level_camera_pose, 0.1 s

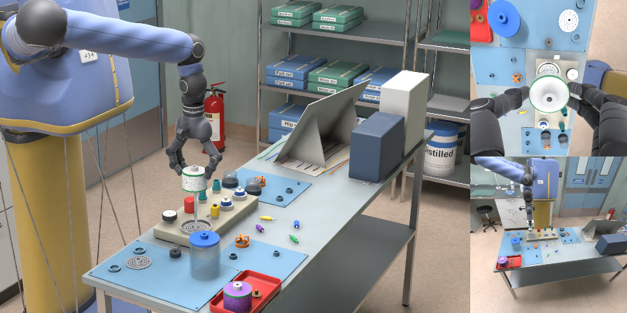R -119 863 1985, -1 100 1, -87 -1 50, 63, tips 0 -43 171, 15 42 172, -15 43 174. Base. Camera 1052, 0 38 92, 100 0 0
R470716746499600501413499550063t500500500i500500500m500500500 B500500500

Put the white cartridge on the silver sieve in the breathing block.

R470717746499600501413499550049t500511498i500492498m500491499
